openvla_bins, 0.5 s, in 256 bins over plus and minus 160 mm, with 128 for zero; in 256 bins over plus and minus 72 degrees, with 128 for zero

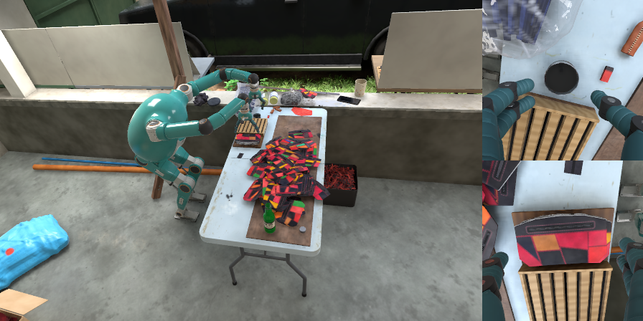R 37 -196 2044, 11 74 66, -97 -6 23, 126, tips 0 -75 145, 12 74 147, -12 74 146. L 110 -376 2271, 12 75 65, 99 -10 -7, 66, tips 0 43 145, 12 -41 146, -12 -41 146. Base. Camera 1312, -11 -75 -66

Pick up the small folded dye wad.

128 128 128 128 128 128 255 128 128 128 128 128 128 128 128 128 128 121 122 128 128 128 131 128 127 128 128 130 128 128 129 128 128 128 128
